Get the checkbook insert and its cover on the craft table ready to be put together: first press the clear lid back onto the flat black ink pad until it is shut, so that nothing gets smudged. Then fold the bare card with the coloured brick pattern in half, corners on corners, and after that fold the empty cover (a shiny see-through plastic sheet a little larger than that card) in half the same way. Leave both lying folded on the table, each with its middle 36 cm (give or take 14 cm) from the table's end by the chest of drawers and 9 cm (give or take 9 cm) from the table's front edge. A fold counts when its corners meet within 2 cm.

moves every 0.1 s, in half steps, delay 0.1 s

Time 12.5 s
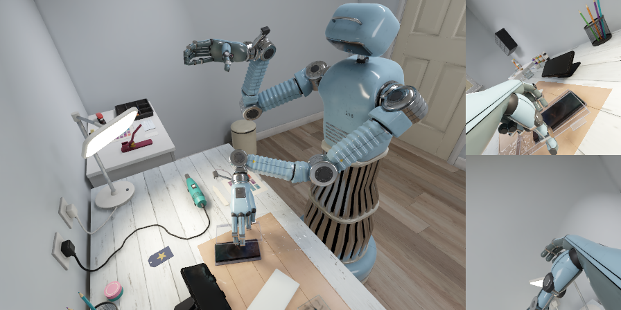C535 R476547449473532409407467516108t516523626i525655627m507655627r489656622l472656603e511616509 L489672381498599490495510599077t516459627i526366627m507366627r490437566l479439558e563635414

L496510463e494486471
L502508465
L501506473
L500502485
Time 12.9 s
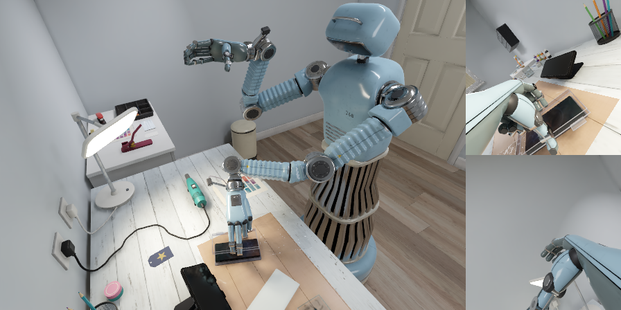C535 R476547449473532409407467516108t516523626i525655627m507655627r489656622l472656603e511616509 L487674374497600491492509599077t516459627i526366627m507366627r490437566l479439558e561630409

L502500492
hold
hold
hold
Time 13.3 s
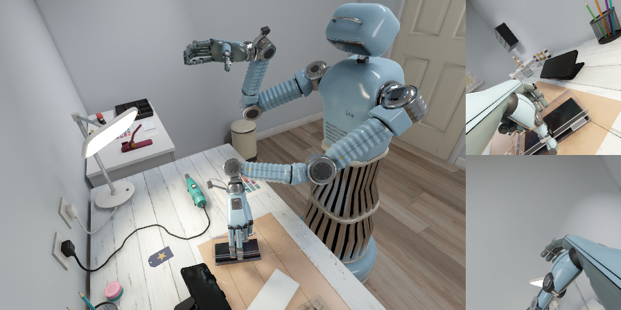C535 R476547449473532409407467516108t516523626i525655627m507655627r489656622l472656603e511616509 L487674372497600492493508599077t516459627i526366627m507366627r490437566l479439558e561631408

L502504499
L505508495502500501500
L506510493504500501500
L505508495
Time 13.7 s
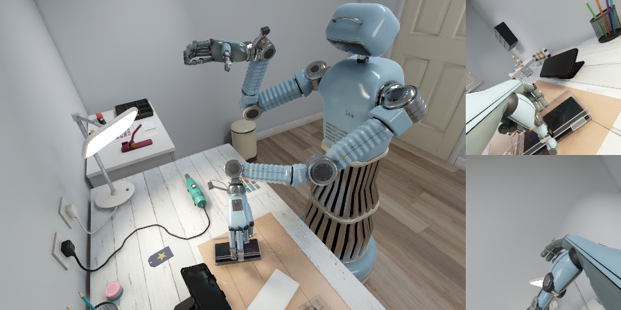C535 R476547449473532409407467516108t516523626i525655627m507655627r489656622l472656603e511616509 L487675371497600492493507599077t516459627i526366627m507366627r490437566l479439558e562631407

L503508497
L502506499
L500508500
L500510500
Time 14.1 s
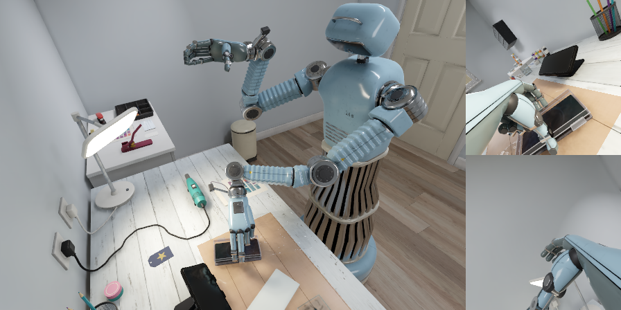C535 R476547449473532409407467516108t516523626i525655627m507655627r489656622l472656603e511616509 L488677371496600493493506600077t516459627i526366627m507366627r490437566l479439558e563632407

L500510500
L502506501
L502504501
hold
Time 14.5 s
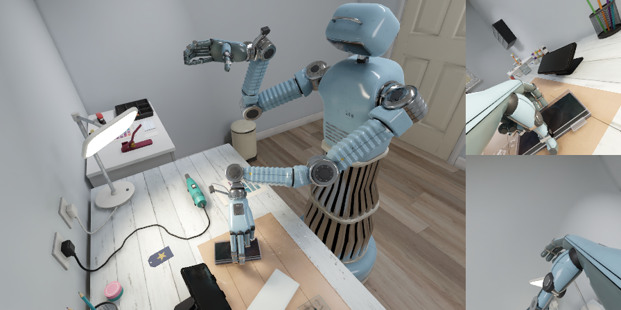C535 R476547449473532409407467516108t516523626i525655627m507655627r489656622l472656603e511616509 L488679371496600493493506600077t516459627i526366627m507366627r490437566l479439558e563632407

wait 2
Ll501500500
Lt500501500i500498501m500498500r500500502l501500502
Lt500502500i500495501m500495500r500500503
Lt500503500i500494500m500494500r500499504
Lr500500503l501500502
